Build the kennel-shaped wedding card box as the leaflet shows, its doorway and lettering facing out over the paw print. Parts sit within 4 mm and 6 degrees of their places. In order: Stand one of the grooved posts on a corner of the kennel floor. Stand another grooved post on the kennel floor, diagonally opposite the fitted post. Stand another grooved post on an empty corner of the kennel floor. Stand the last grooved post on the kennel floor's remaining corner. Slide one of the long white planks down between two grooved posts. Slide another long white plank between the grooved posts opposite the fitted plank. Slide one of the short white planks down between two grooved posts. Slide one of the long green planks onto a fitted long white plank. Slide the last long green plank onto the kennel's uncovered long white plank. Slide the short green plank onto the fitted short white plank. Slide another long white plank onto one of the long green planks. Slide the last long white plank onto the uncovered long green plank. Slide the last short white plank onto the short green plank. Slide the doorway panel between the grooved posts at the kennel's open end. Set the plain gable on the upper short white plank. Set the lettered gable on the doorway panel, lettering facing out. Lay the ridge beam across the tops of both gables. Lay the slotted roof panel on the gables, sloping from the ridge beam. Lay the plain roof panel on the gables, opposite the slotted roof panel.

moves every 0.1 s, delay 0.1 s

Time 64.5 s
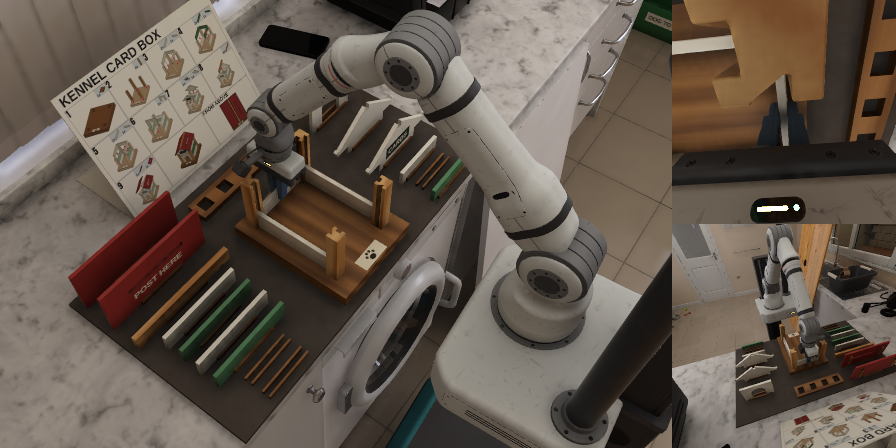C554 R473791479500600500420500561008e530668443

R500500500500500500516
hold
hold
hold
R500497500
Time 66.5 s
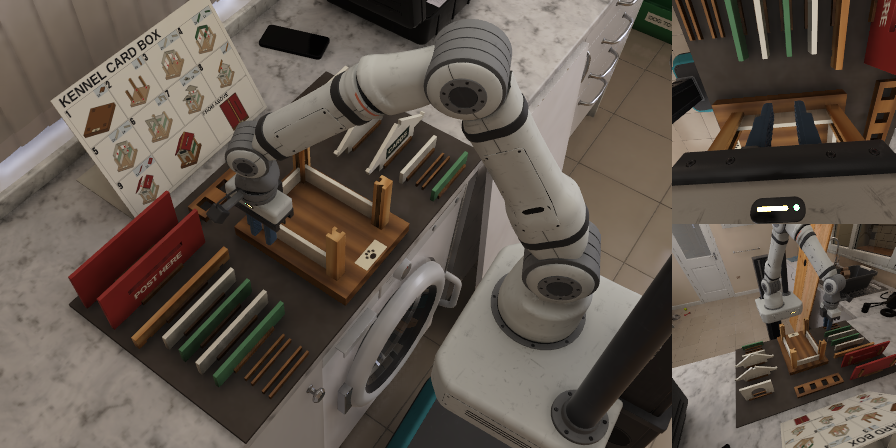C554 R469767432500600501420499561024e542651415

R496529455
R496532457
R497532461
R498529470
R499522481
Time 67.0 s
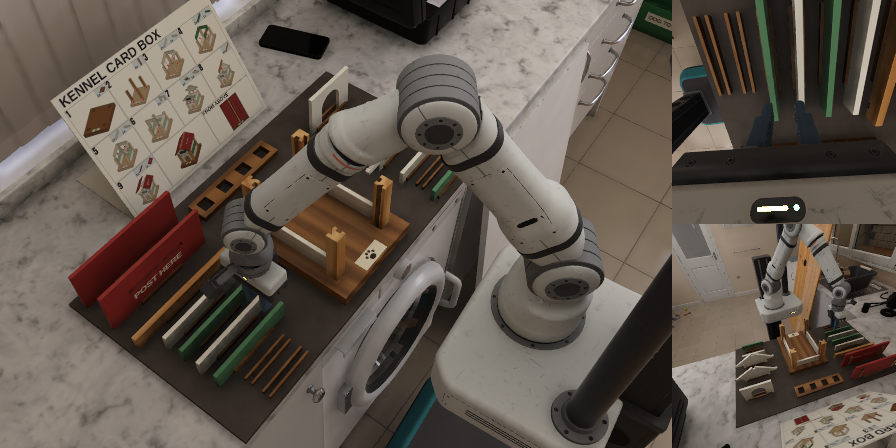C554 R467784408500600501420499561024e532657406

R499512492
R500504498
hold
hold
hold
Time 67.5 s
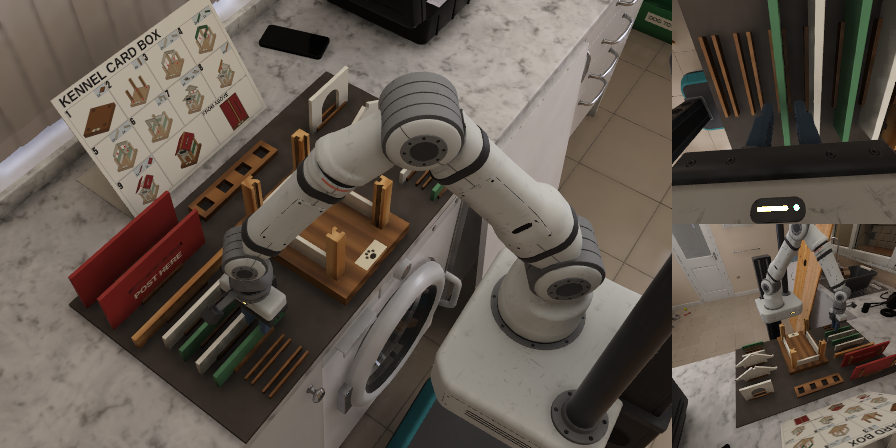C554 R467790403500600501420499561024e528660403

hold
R500507500
R500515500
R500518499
R500515499
R500508500
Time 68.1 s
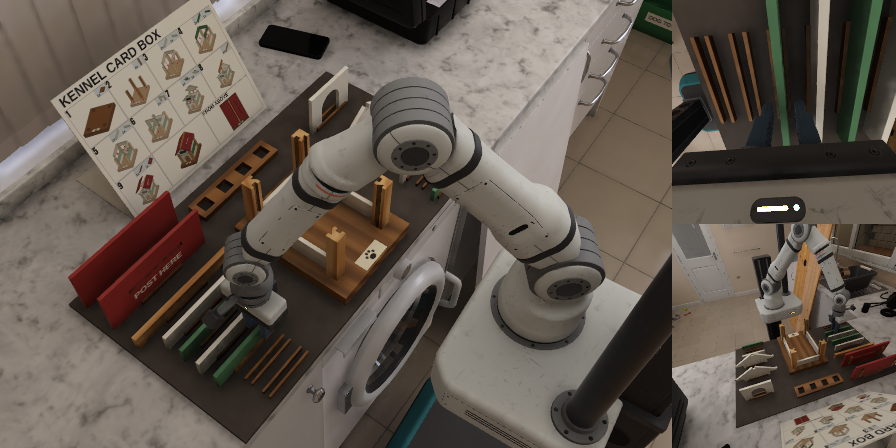C554 R467795403500600500420500561024e525663403

hold
R500500500
hold
R501499500499500500476
hold
R500500500500500500500
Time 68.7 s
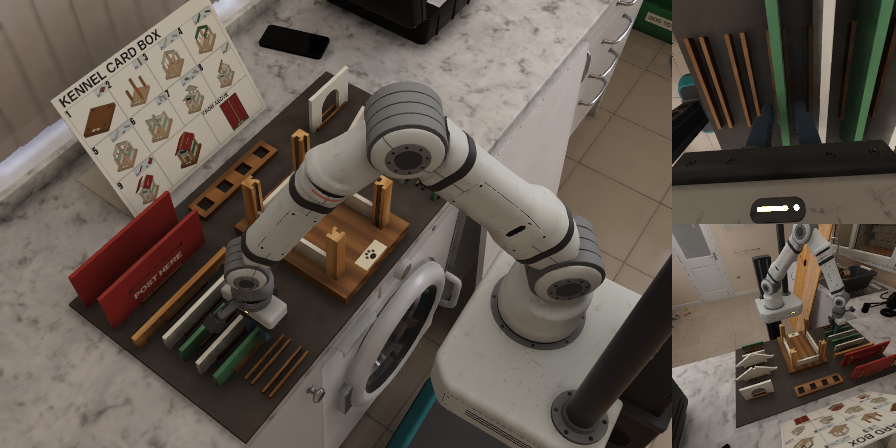C554 R467797403500600500420500561024e523664403

hold
hold
hold
R500498500
R500487501
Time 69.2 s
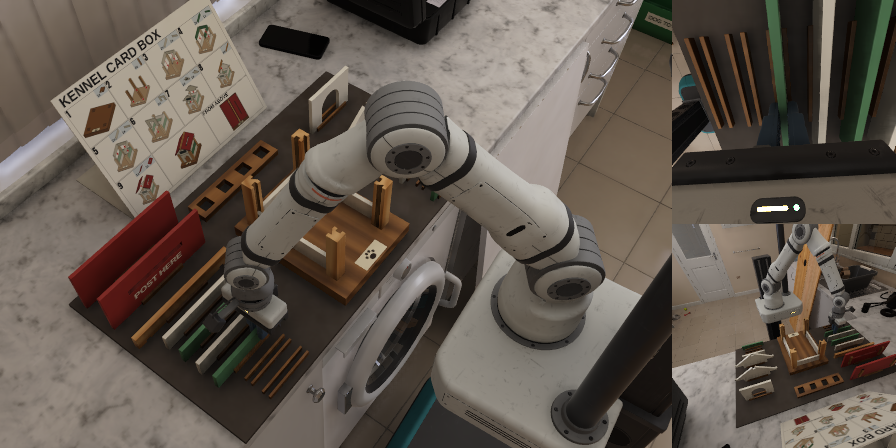C554 R467797403500600500420500561008e523664403

R500473501500501500500
R502460504500504500500
R505452507499507499500
R508450512498512497500
R510451517496517496500
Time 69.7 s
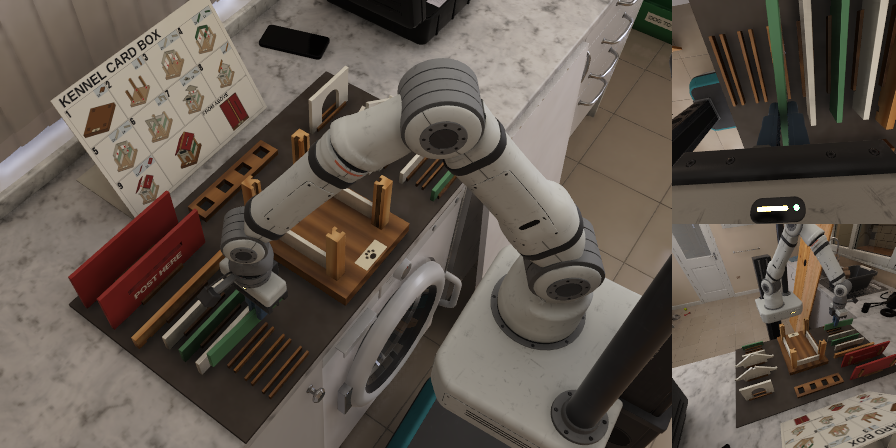C554 R468778405500600499426501567008e533656405

R512455522495524495500
R515459527494529495500
R517466530492531496500
R517472531491533497500
R517479532491534497500
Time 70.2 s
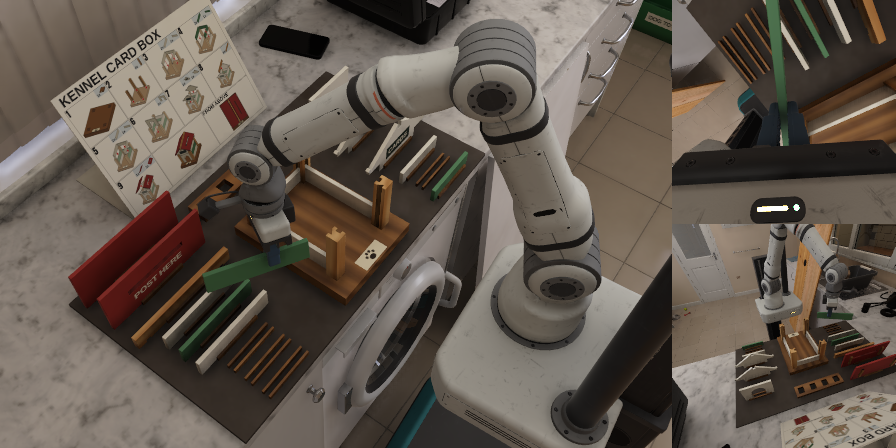C554 R476756419504599485467515593008e549647412

R516484531491534498500
R515488532491533500500
R515491532491533501500
R515496532492533502500
R513501531493531503500
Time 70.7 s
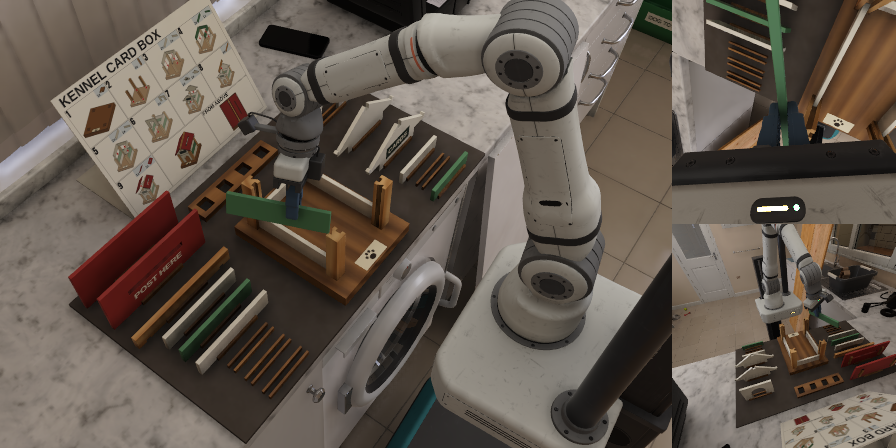C554 R484749436490595469529532590008e560643419

R510506525494524503500
R507509517496517502500
R503507508499509501500
hold
R500500500
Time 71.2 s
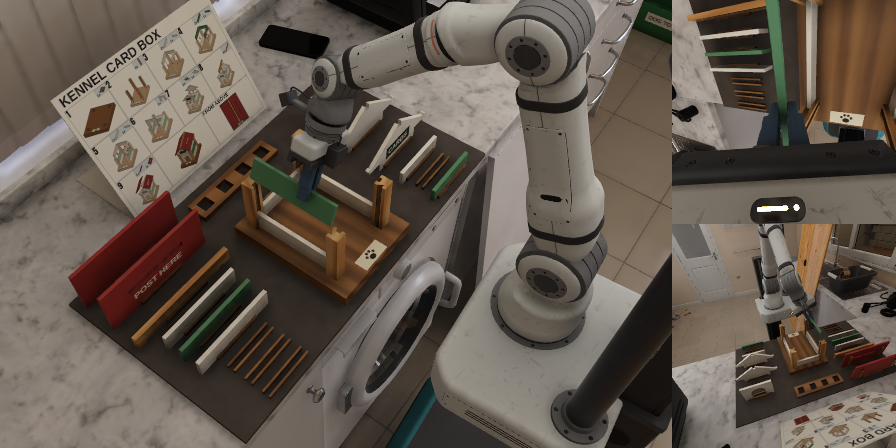C554 R488752446475591468555540573008e565643423

hold
R500502500
R500509500
R501516499
R500513500
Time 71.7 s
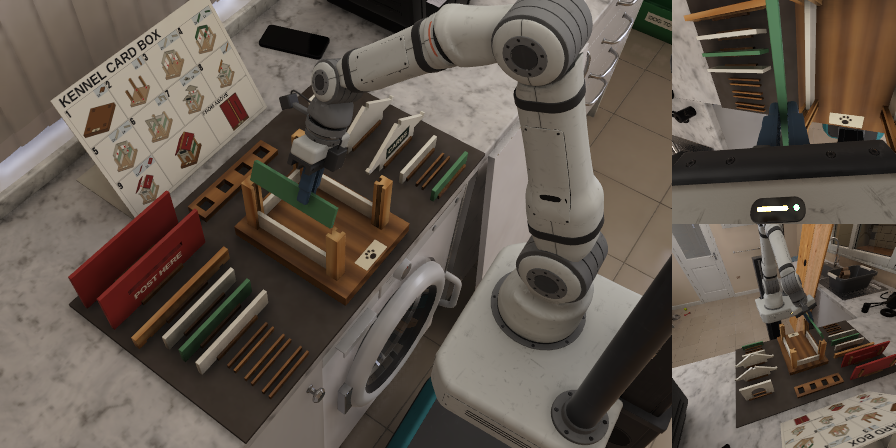C554 R488755446476592468555540573008e564643423

R500505501
R502501501501500499500
R502502502503500497500
R500502500508500494500
R499502498512500491500
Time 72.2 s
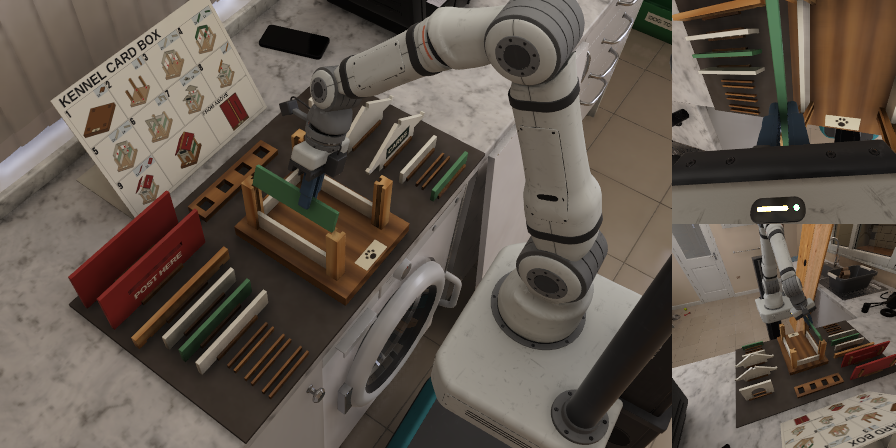C554 R489758447478593471556536574008e562644424

R498502496514500489500
R497503497515500489500
R497506498514500490500
R498510498512500491500
R499519498507500495500
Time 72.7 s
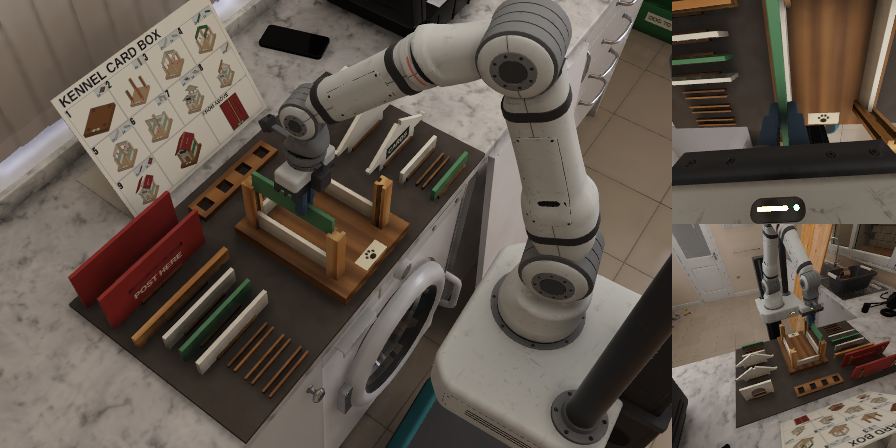C554 R487760445497600497560504580008e558644419

R499526499
R501531500
R501530500
R500526500
R500519500
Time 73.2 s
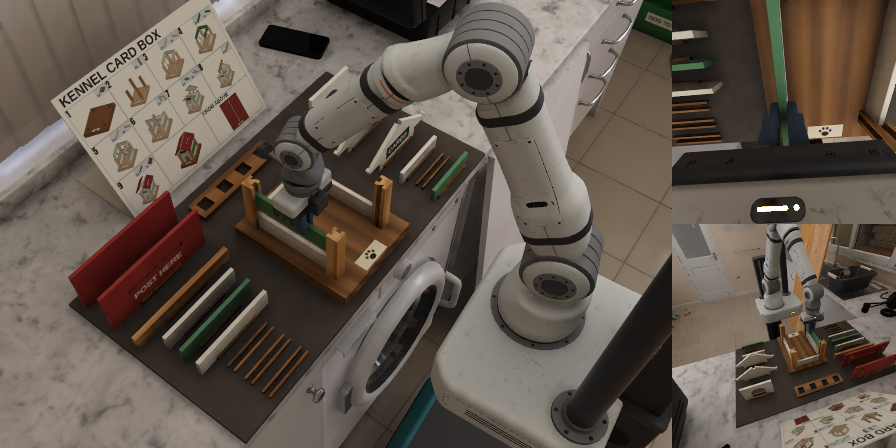C554 R487775445500600500560500580008e549648421

R500510500
hold
hold
R501501500500500500516
hold
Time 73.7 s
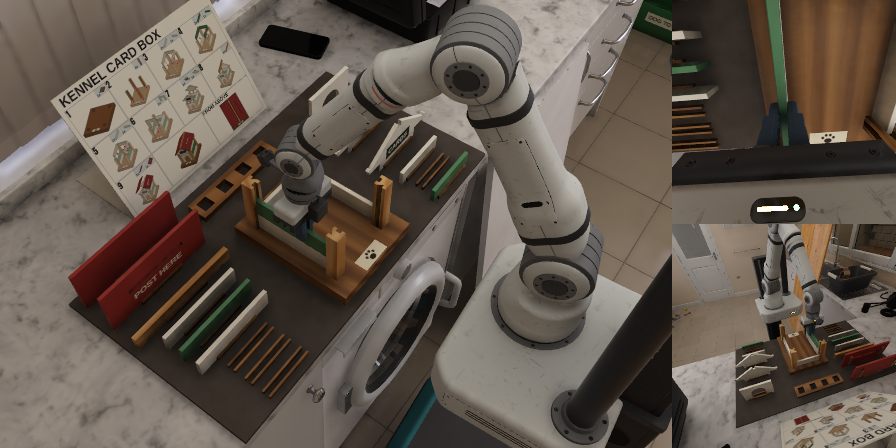C554 R487779445500600500560500580008e545650422

hold
hold
R500497500
R499486500
R498475499500498500500
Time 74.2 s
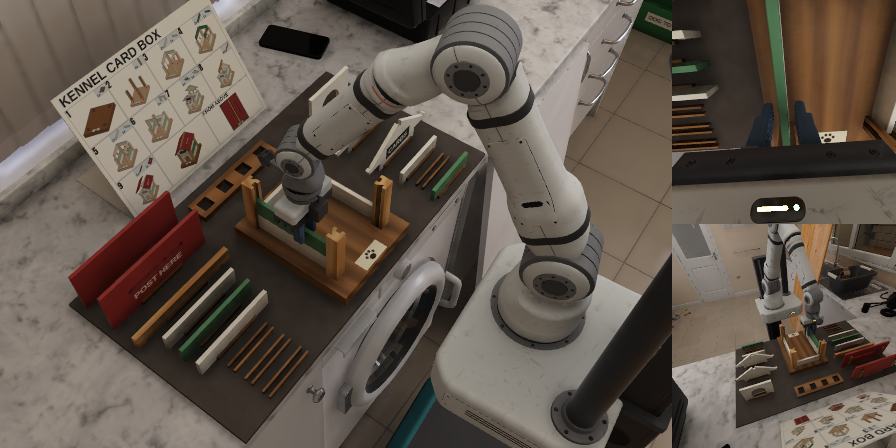C554 R487778445500600500560500580024e546650422

R491474493500490501500
R483481487500480500500
R476494482500472499500
R473505479500467500500
R473511478500466500500
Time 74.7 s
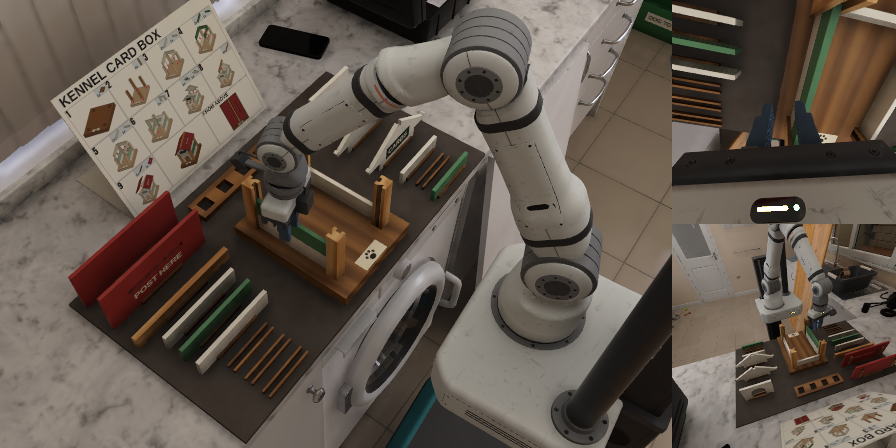C554 R479769439500600500531500595024e548648418

R473512477500466500500
R472514477500466500500
R472515478500466500500
R473517478500466500500
R473518478499466501500
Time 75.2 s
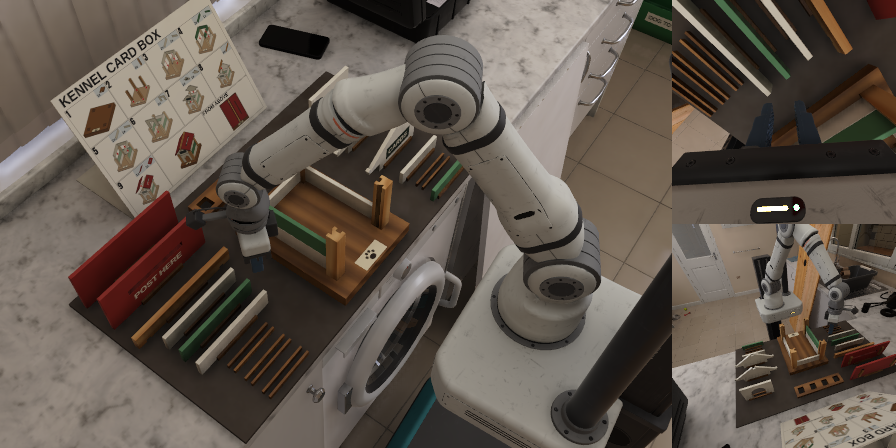C554 R464777426500600501467499594024e535656415

R473520478499467501500
R475521479500469500500
R481521484500476500500
R487518490500484501500
R494510496500492501500
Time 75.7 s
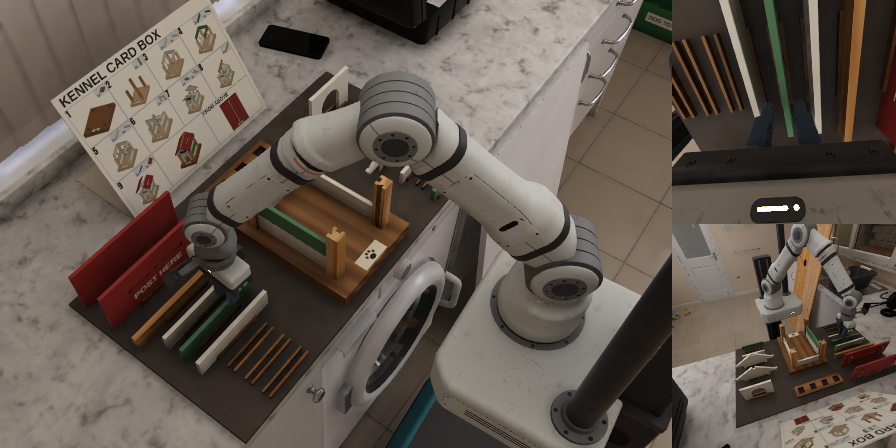C554 R451788416501600500423500564024e521666410

hold
hold
hold
R500508500
R500516500
R501518499
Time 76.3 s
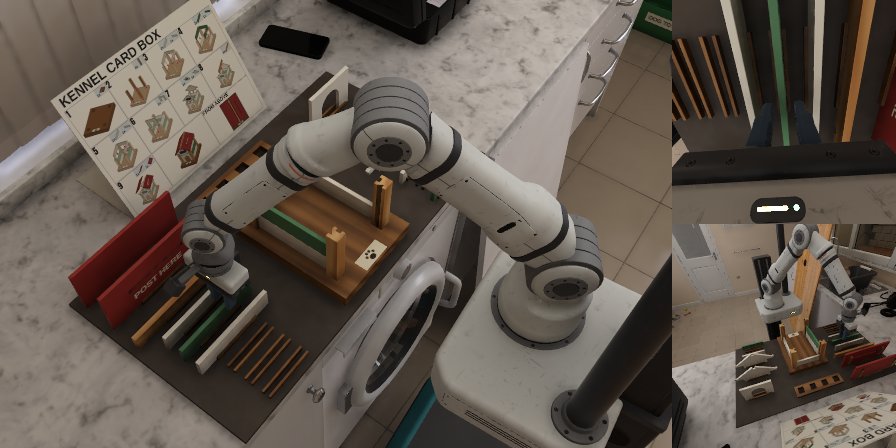C554 R450791415500600500420500560024e519669410

R501514499
R501508500
hold
hold
hold
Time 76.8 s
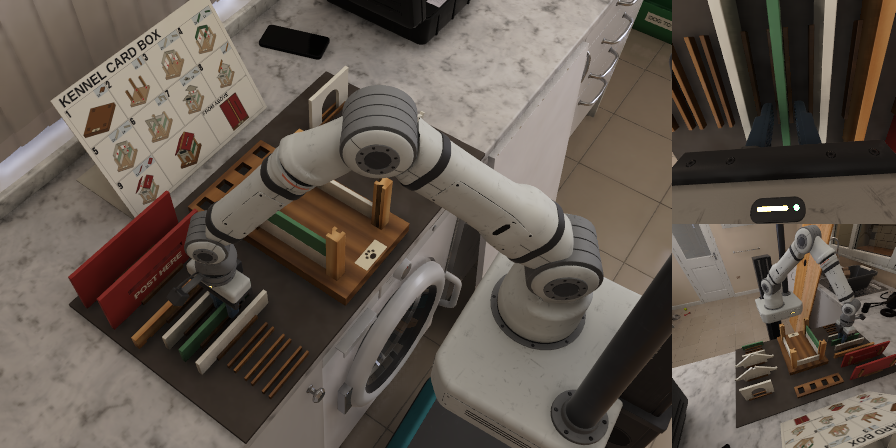C554 R451797415500600500420500560024e516672410

R500499500500501500476
hold
R500500500500500500500
hold
hold
hold
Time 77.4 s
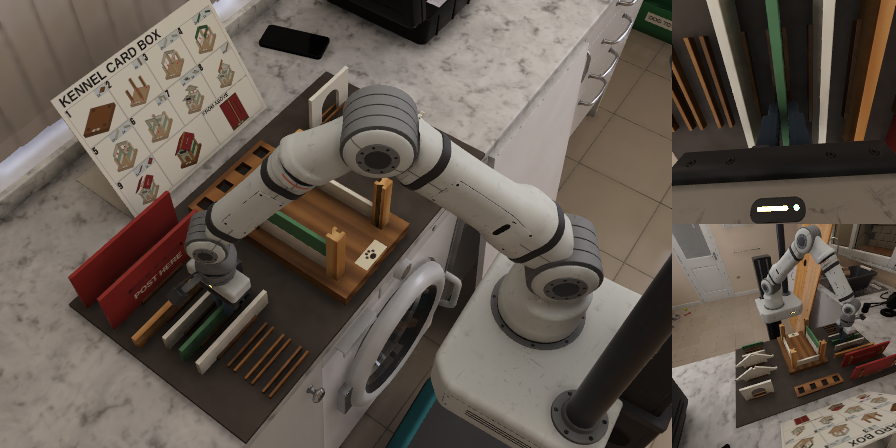C554 R451797415500600500421500561008e516672410

R500498500
R501486500
R502472502500501500500
R505459505500503501500
R507452508501506501500
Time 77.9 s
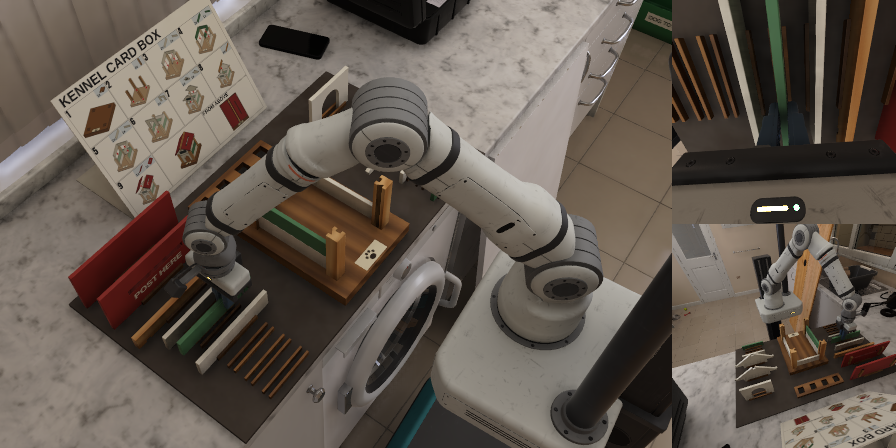C554 R451789416500600500421499562008e519668410

R512450512502510502500
R517452516503513502500
R522456523503517502500
R526462528504521503500
R530468532506524503500
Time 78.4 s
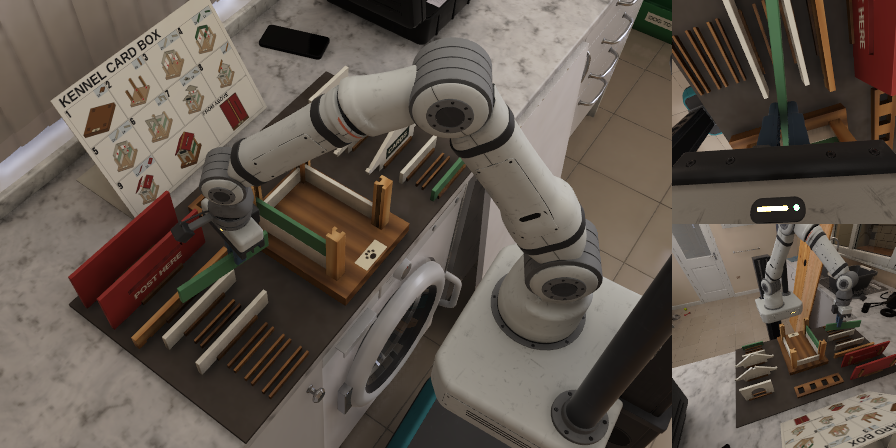C554 R460764425496600505439493579008e537654411

R533473534507526503500
R535479537507528503500
R537485539508530502500
R539489540508530501500
R540493539508530500500
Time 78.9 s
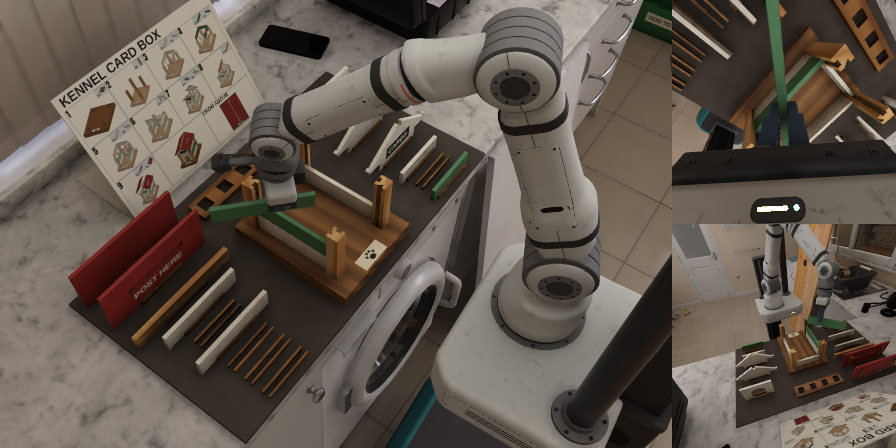C554 R478751445496598521487479597008e556644413

R541497540509531499500
R541500540509531498500
R541502539508531497500
R540504537507529496500
R532504530506523496500
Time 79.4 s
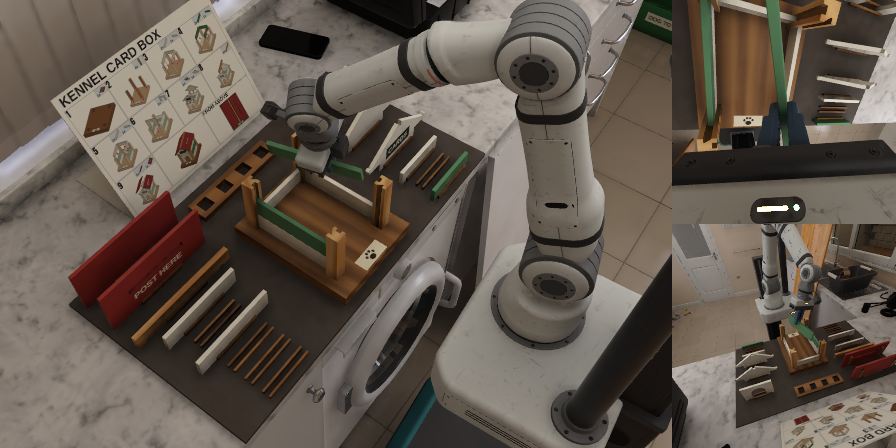C554 R501750466514594532540465585008e563642416

R523504521505517497500
R512503511503510498500
hold
hold
hold
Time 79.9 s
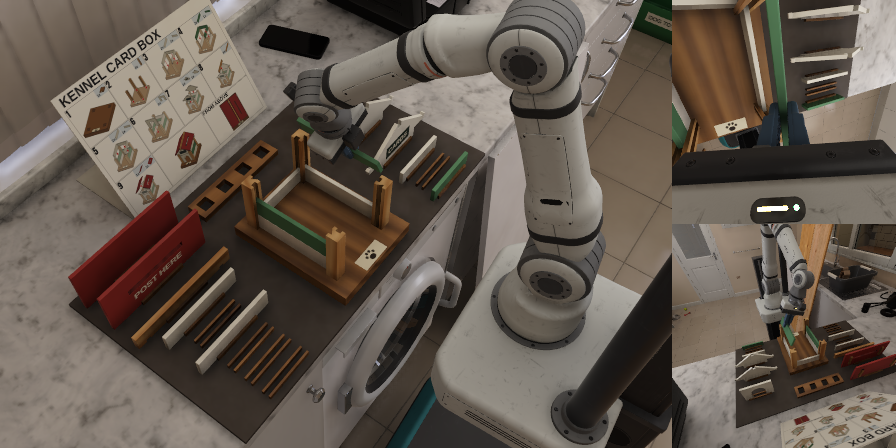C554 R509752474524591533555459572008e562643420

R500509500
R500518500
R499514500
R499505499
R500501498499500501500
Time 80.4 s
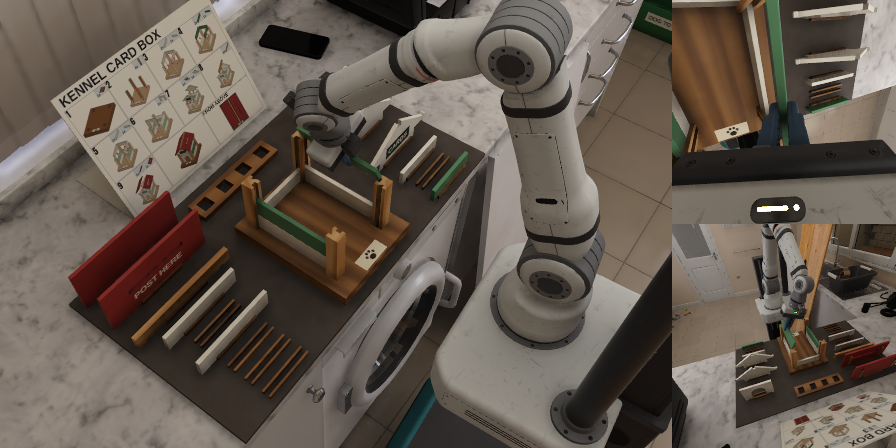C554 R509757474524591533555459572008e559644421

R499502498497500503500
R500502500492500506500
R502502502487500509500
R503502503485500511500
R502503503486500511500
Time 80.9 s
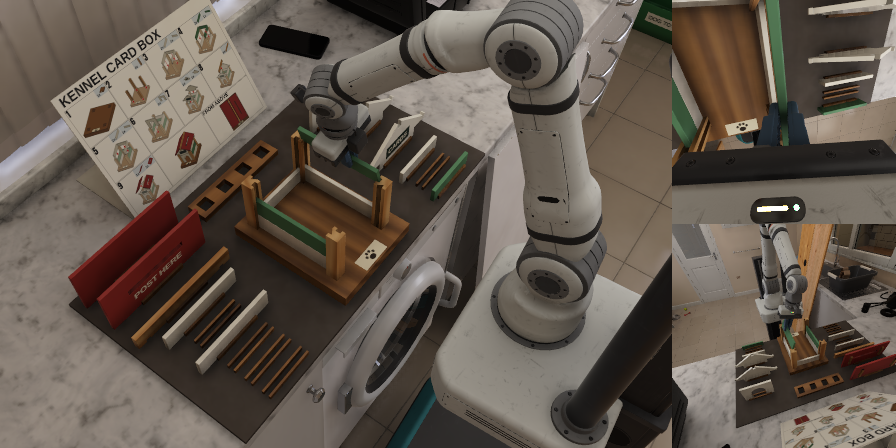C554 R509758474515597519559476577008e562644423

R502506503487500510500
R502510503489500509500
R501519502493500506500
R500526500
R499531499
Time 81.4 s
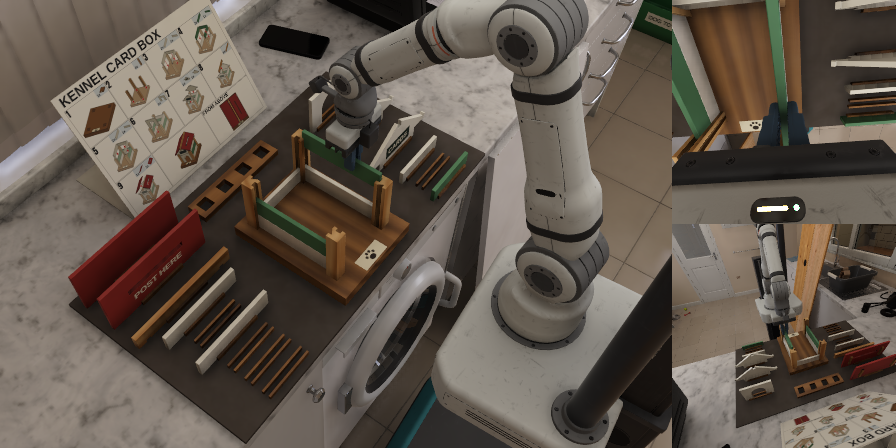C554 R510765475500600500560500580008e564644428

R500531500
R501525500
R501519500
R500510499
R500503500
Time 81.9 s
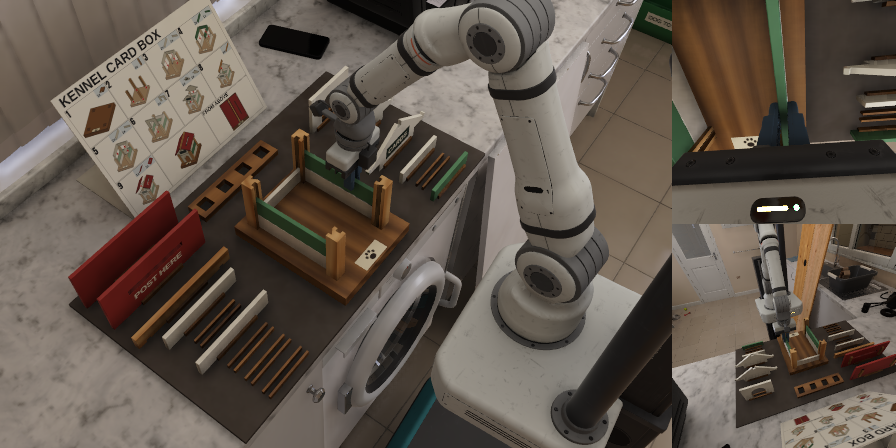C554 R510779475500600500560500580008e556649435

hold
hold
R500501500500500500516
hold
hold
hold
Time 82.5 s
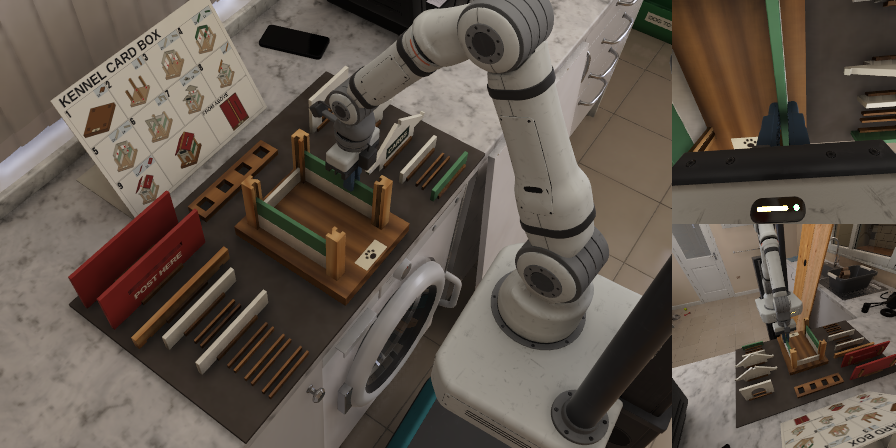C554 R510779475500600500560500580013e556649435

hold
hold
R500497500
R500485500
R502473501500499500500
R510472503500492500500
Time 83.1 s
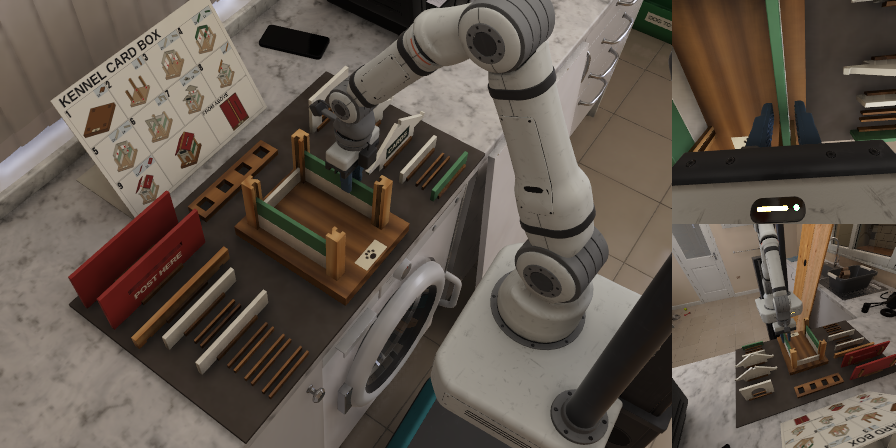C554 R510777475500600500560500580024e557648434

R520480507500483500500
R531495513500474500500
R539507516500468500500
R542512518500465500500
R543513518500464500500
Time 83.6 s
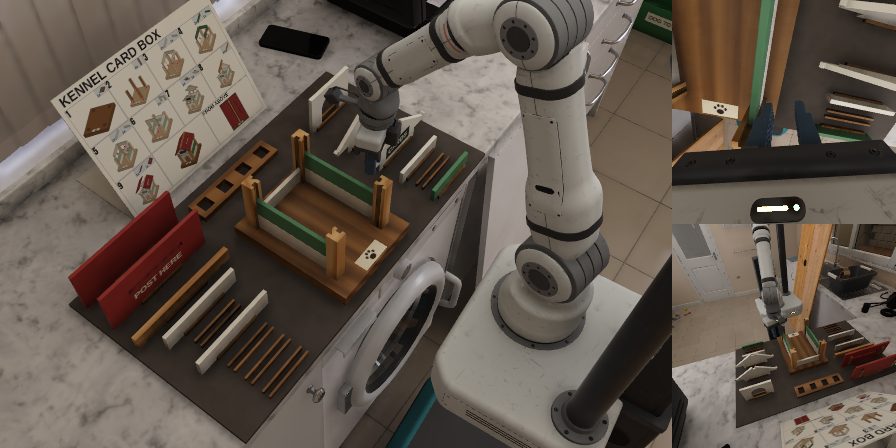C554 R523770480500600500528500596024e567644432

R543514517501463499500
R543516517501463499500
R543517517501464500500
R543519517500464500500
R542523517500464499500
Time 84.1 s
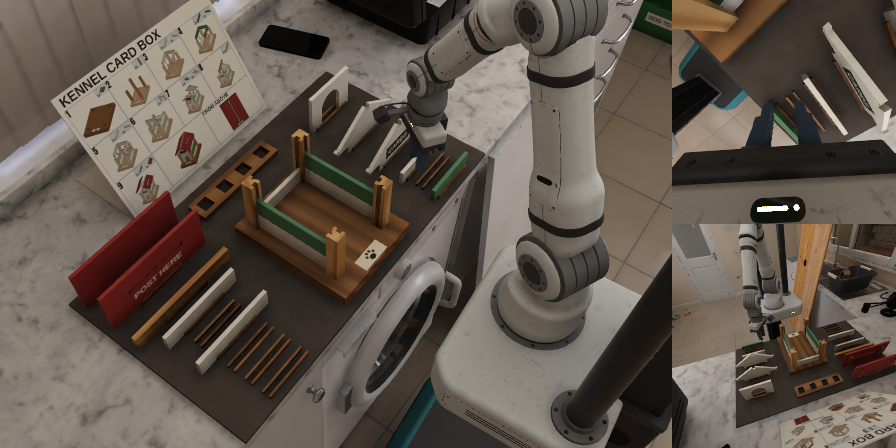C554 R546778490499600500461500592024e573645439

R539526516501467499500
R528525512501476500500
R517522507501486500500
R507513503500494499500
R502505501500498499500
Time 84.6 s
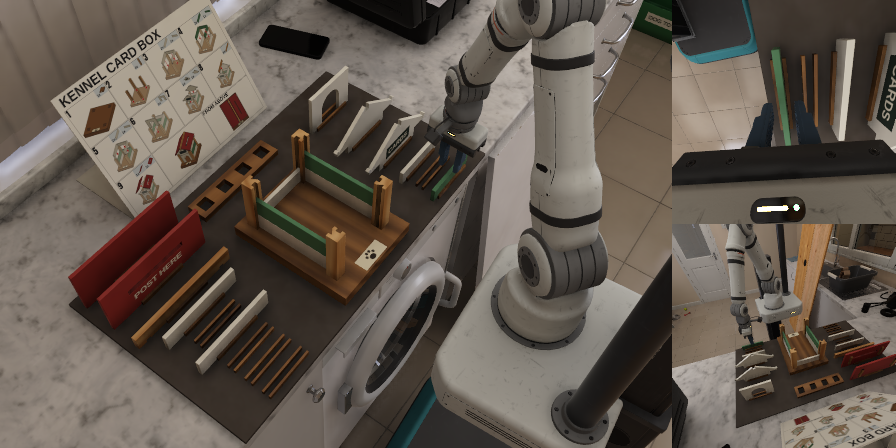C554 R563791497499600500421500562024e577651452

R500500500
hold
hold
hold
R500507500
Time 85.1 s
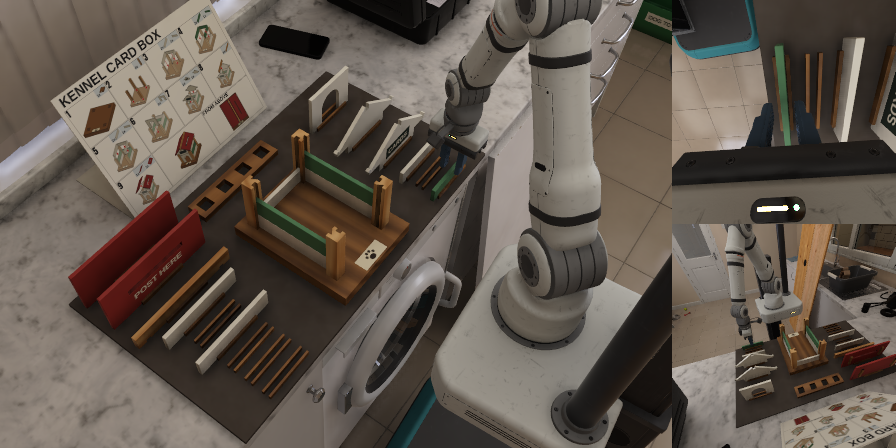C554 R564792497500600500420500560024e577651453

R500514500
R500517500
R500514500
R500508499
R500502500
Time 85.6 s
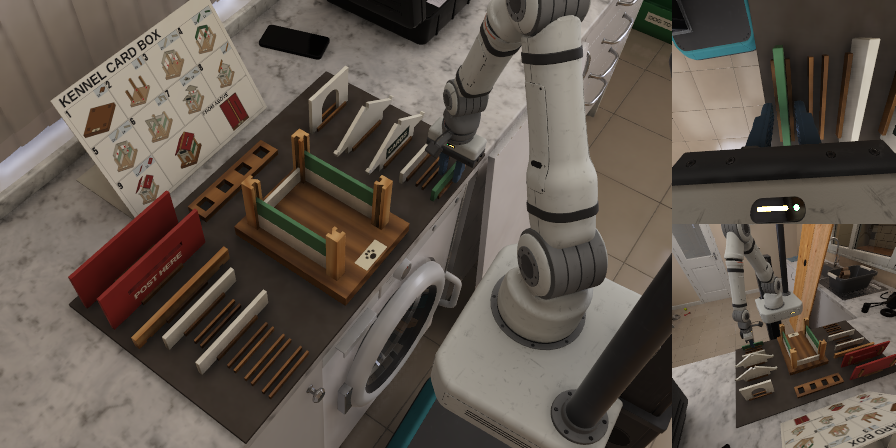C554 R564799497500600500420500560024e575655459

hold
hold
R500500500500500500476
hold
hold
hold
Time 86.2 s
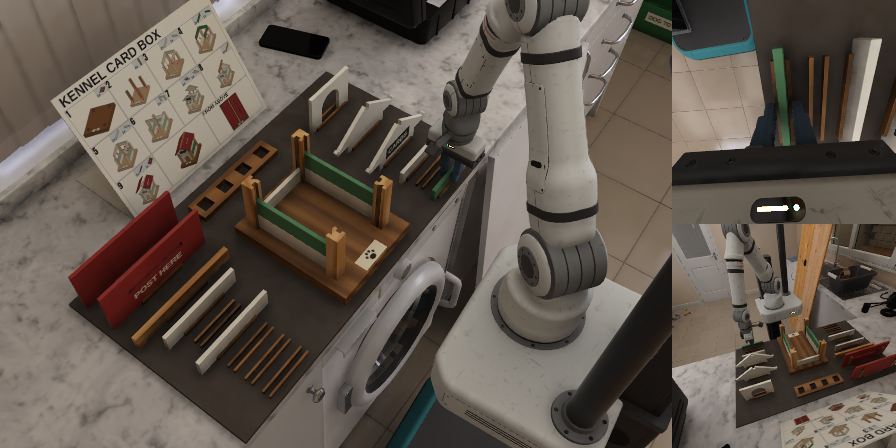C554 R564799497500600500420500560013e575655459

hold
hold
R500497500
R499485500
R497472499
R488461496501500501500
